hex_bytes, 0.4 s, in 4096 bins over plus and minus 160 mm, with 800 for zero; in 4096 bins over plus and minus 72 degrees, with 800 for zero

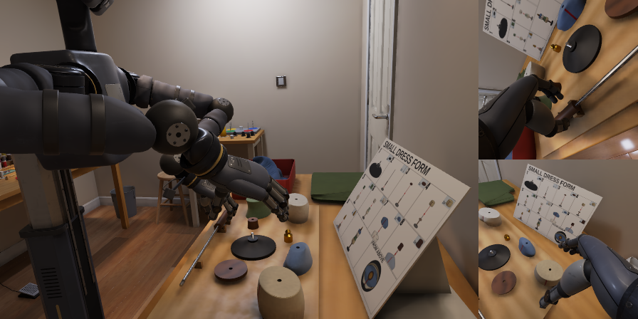R -5 232 536, -6 91 40, 99 0 14, 96, tips 15 -12 123, 21 106 124, 4 106 125, -13 107 122, -28 104 102. L -89 409 916, 9 93 37, -97 0 24, 37, tips 15 -21 124, 24 -73 125, 7 -73 125, -10 -40 66, -21 -39 60. Base. Camera 1270, -2 25 97, 100 8 0

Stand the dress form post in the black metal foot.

8008008008008008000008008008008008008008008008008008008008008008008027FF90D8008008009B0800800800800800800800800800800800800800800800800800800
